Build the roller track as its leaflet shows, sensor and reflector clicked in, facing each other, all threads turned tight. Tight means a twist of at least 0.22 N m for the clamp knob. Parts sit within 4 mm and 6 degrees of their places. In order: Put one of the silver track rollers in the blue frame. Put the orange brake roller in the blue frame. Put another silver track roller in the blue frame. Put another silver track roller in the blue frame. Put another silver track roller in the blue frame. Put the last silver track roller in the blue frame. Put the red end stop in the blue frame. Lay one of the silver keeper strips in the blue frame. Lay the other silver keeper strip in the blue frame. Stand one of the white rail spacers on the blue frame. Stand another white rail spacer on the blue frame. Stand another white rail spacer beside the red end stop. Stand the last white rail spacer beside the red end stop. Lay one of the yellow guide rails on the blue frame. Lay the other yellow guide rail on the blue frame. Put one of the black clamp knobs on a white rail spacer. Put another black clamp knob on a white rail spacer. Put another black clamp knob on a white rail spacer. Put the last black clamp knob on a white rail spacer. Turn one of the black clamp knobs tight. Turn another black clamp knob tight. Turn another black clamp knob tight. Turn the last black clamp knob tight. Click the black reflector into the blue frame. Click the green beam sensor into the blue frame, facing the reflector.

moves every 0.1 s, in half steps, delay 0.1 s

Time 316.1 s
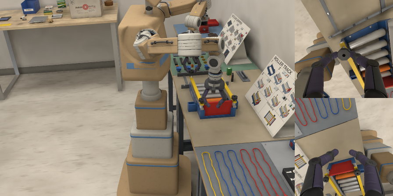C530 R571696575500600500404500529027t500478646i500521647e536604540 L559706693500600500594500466025t500521645i500480646e580611734

L498516504
L500512503
L498510501
L497508503
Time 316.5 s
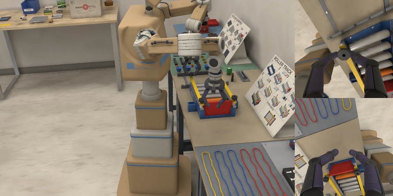C530 R571696575500600500404500529027t500478646i500521647e536604540 L559711693500600500594500467025t500521645i500480646e580615734

L497504503
hold
hold
hold
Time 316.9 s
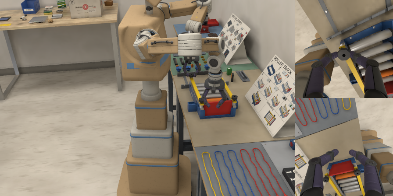C530 R571696575500600500404500529027t500478646i500521647e536604540 L559712693500600500594500467026t500522646i500479646e580616734

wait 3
Lt500490496i500515495
L497500503t500499500i500501500
Lt500502500i500498500
Lt500504500i500496500
Lt500505500i500494500
Lt500506500
Lt500503500
hold
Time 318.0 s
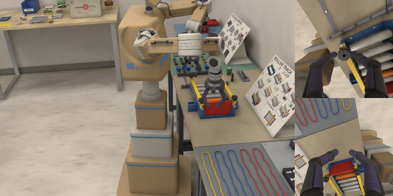C530 R571696575500600500404500529027t500478646i500521647e536604540 L559713693500600500594500467037t500528646i500473646e580616734

hold
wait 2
R498498510500490500500t500492500i500508500 L500498503500468500500t500501500i500498500
R495500519500474500500 L500498503500436500500
R492502535500452500500 L498498501500426500500
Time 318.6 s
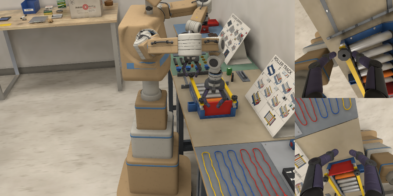C530 R571696575500600500403500526030t500476646i500523647e536604541 L559713693500600500597500476041t500529646i500472647e580616734

R489502550500432500500 L497498500500426500500
R489504560500416500500 L497498503500428500500e500498500
R487506567500406500500 L498498504500428500500
R487506570500402500500e540492550 L498496501500428500500
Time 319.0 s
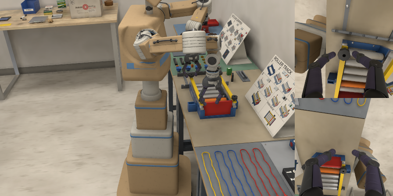C530 R569697585500600500403500477043t500470646i500529647e542603546 L559713693500600500595500532043t500530646i500470647e581617734

R485506571500398500500e540492553 L498496501500426500500
R485506571500400500500e538494554 L498498501500426500500
R487508570502400499500e535498556 L497498503500424500500
R489506566502406499500 L497498503500426500500
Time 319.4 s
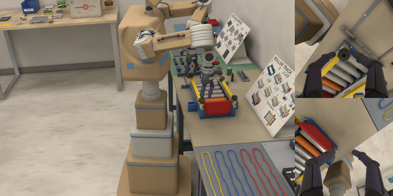C530 R566699600500600499446499416043t500470646i500529647e551602558 L559713693500600500563500578043t500530646i500470647e581618734

R488504561500412500500 L497498500500428500500
R489504553500426500500 L497498500499426498500
R490504539500444500500 L498498501499428498500e499484498
R493502526503460500500 L498498501500426500500
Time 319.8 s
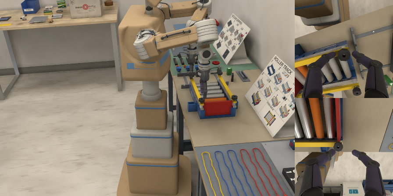C530 R564701613500600499508499400043t500470646i500529647e557602570 L559713693500600500513500599043t500530646i500470647e581619735

R497498515503478500500 L497496500500430500500e500490500
R498498507500490500500 L497498500500458500500
R497498503 L497498500500486500500
hold
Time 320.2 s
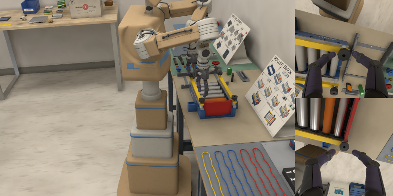C530 R564702617500600500529500404043t500470646i500529647e558602573 L559713693501600500467500594043t500530646i500470647e581617734

hold
hold
hold
hold
L497498500
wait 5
R498502501500486500500
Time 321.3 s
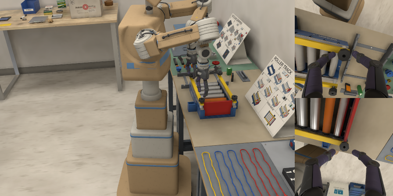C530 R564702617500600500529500404043t500470646i500529647e558602573 L559713693500600500465500594043t500530646i500470647e581617733

R498506501500470500500
R497512500500448500500
R497516500502428499500
R497518500502420499500e503506507
